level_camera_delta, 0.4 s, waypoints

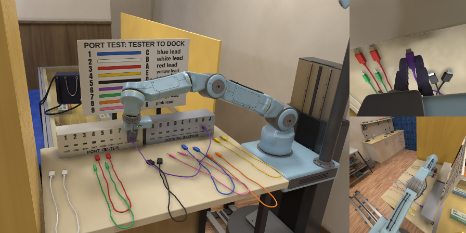R -149 530 1062, -9 98 18, 92 1 40, 12. Base. Camera 599, 2 38 93, 100 -5 0

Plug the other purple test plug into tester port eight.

R493509516500500500488 B500500500
